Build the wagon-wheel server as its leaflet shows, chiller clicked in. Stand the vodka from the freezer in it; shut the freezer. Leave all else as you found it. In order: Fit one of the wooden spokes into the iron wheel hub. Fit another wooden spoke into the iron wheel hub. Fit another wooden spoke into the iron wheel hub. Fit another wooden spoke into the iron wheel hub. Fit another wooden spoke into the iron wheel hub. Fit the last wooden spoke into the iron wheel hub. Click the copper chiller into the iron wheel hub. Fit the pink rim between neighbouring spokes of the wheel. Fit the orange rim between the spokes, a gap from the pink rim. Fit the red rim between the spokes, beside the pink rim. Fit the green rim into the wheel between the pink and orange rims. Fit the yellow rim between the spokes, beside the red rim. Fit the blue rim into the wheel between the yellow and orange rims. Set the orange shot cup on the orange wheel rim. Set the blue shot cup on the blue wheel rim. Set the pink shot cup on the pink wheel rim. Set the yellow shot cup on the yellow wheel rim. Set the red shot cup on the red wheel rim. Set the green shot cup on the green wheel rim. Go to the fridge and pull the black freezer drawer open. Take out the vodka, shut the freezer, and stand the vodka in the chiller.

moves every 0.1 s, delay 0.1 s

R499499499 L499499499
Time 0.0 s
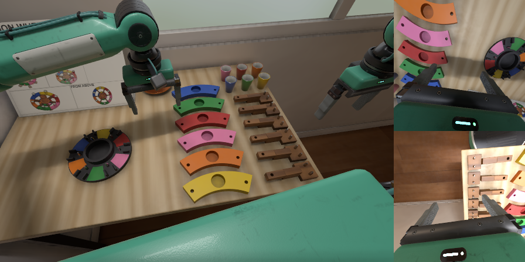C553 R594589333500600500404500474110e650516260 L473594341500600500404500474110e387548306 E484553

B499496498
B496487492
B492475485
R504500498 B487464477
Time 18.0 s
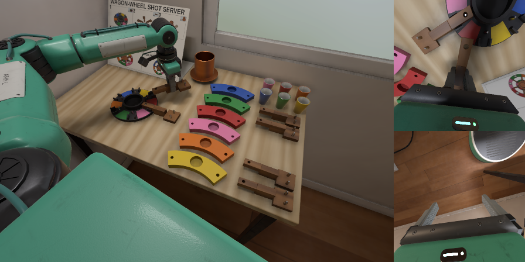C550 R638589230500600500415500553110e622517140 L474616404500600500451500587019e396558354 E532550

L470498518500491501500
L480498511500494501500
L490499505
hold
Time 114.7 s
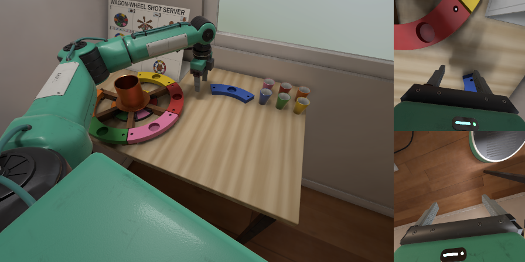C550 R638590230500600500415500553110e622517139 L509618410500600500540500592070e427566366 E532550

L552504506e555502506
L547503507e552500503
L537503506
L526501505
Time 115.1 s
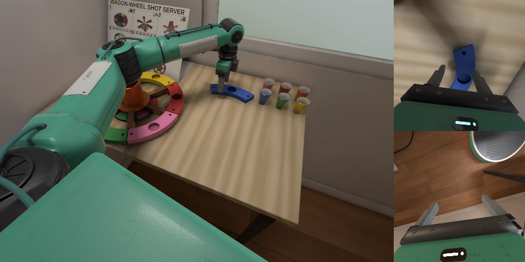C550 R637590230500600500415500553110e622517139 L532620412499600499540501592070e449566368 E532550

L514500503
hold
hold
hold
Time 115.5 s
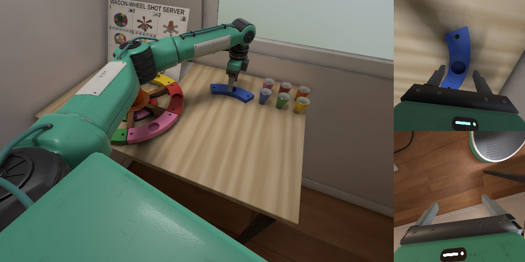C550 R637590230500600500415500553110e622517139 L540620413500600500540500592070e458566368 E532550

hold
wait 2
L498499500
hold
hold
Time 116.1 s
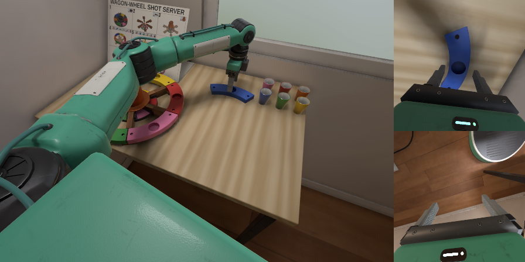C550 R637590230500600500415500553110e622517139 L540620413500600500540500592070e458567368 E532550

hold
L499508500500501500500
L500517499
L500519499
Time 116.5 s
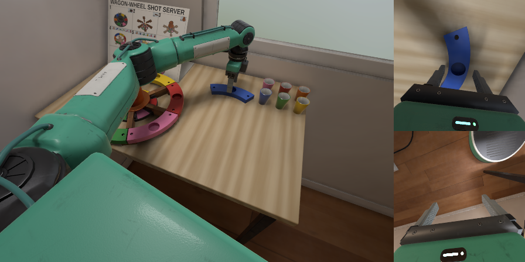C550 R637590230500600500415500553110e622517139 L540623413500600500541500591070e458567368 E532550

L500516499500500500460
L499509499500500500460
L499502500500500500460
L499499500500500499460
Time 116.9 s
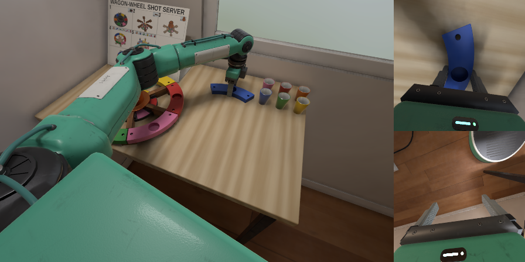C550 R637590230500600500415500553110e622517139 L540629413499600500541501591054e458571367 E532550

L498497500501500499490
L496488499501499500490
L491477498500497500490
L475471495500491500500e476488503
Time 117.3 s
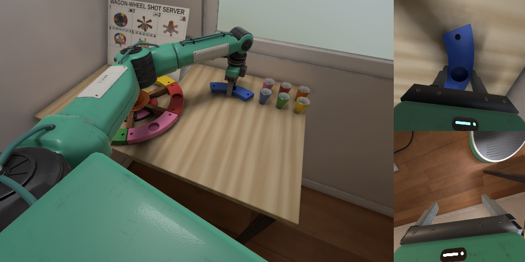C550 R637590230500600500415500553110e622517139 L539626413500600500540500592054e457570367 E532550

L458470492500485500500e458488502
L447471491499481499500e447488499
L443472491499479499500
L442473491499478500500
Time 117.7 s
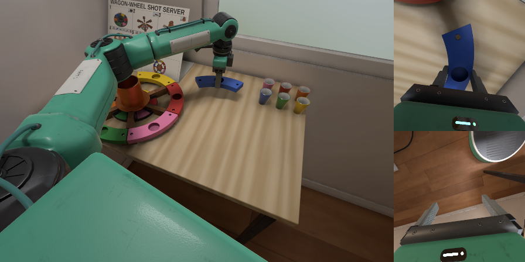C550 R637590230500600500415500553110e622517139 L521613410500600501518499598054e440565368 E532550

L442473492499478501500
L442472494499478500500
L442472496499479500500
L442472499500479500500
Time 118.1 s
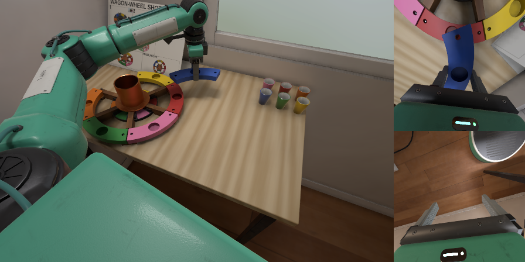C550 R638590230500600500415500553110e622517139 L497602408500600500485500599054e418561364 E532550

L442473501500478500500e460489482
L441476503499477500500e463490481
L441481505499478500500e467493481
L440487508500483501500e469496480
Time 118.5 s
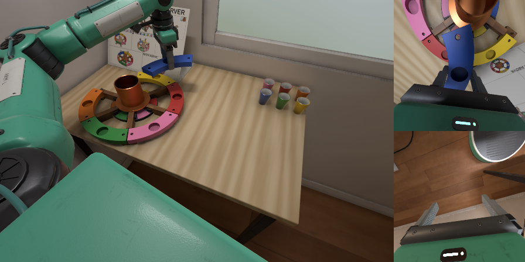C550 R638590230500600500415500553110e622517140 L472591409501600500453500589054e400557356 E532550

L439492511500489501500e472498481
L439495515500494500500e476499482
L440497517e480499484
L444506517e484500487
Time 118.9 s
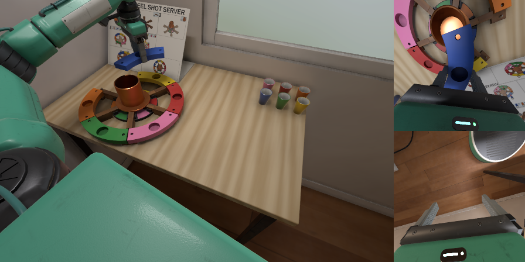C550 R638590230500600500415500553110e623517140 L446589415500600500441500581054e387556347 E532550

L449518517e487502489
L455532517
L459541516
L464543514
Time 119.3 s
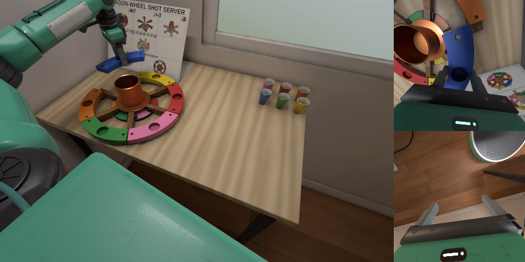C550 R638590230500600500415500553110e623517140 L424599423500600500441501581054e381557342 E532550

L468538512
L476528509
L484518506
L493508502
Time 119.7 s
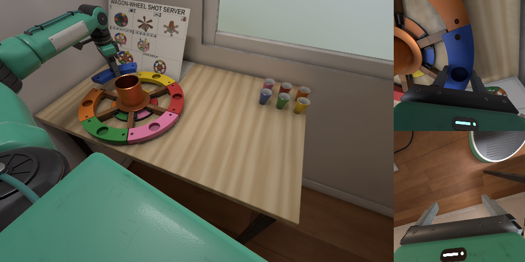C550 R638590230500600500415500553110e623517139 L412614429500600500441500581054e380559340 E532550

hold
hold
hold
hold
hold
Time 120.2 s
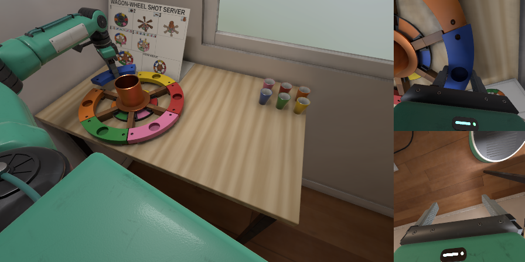C550 R638590230500600500415500553110e623517140 L411616429500600500441500581054e380560341 E532550

L501498499
L502498499
hold
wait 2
L499505497
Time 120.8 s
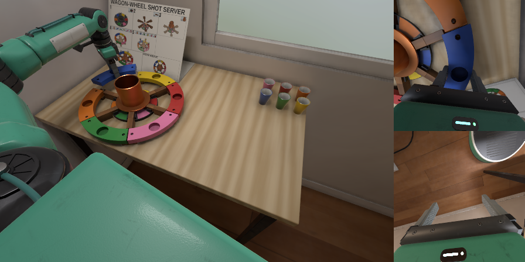C550 R638590230500600500415500553110e623517140 L411616429500600500441500581054e380560341 E532550

L498512496
L498513497500501500500
L499511499
L500509499
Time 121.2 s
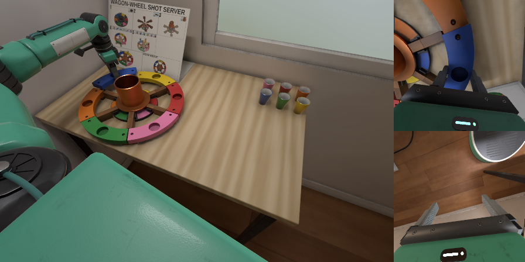C550 R638590230500600500415500553110e623517140 L411620428500600500442500581054e379561340 E532550

L501507499
L500507499
L500507499
hold
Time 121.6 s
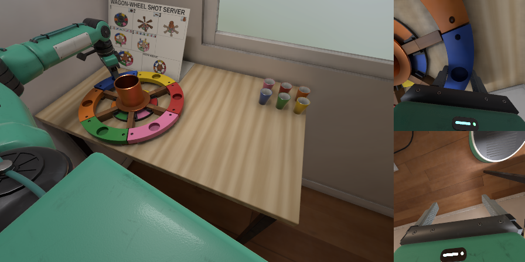C550 R638590230500600500415500553110e623517140 L411624428500600500442500581054e379561340 E532550

L500500499
hold
hold
L500499499500500500517
hold
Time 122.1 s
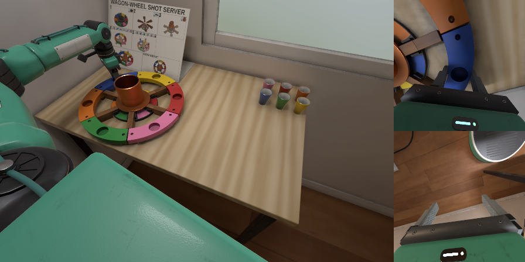C550 R638590230500600500415500553110e623517140 L411625428500600500442501581054e379562340 E532550

hold
hold
L499493499
L500483499
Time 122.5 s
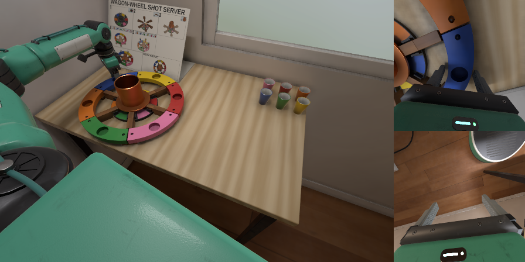C550 R638590230500600500415500553110e623517140 L411625428500600499442501581071e380562340 E532550

L506472498501500500500
L517464497501500499500
L532469495502500498500e503493504
L549484493502501497500
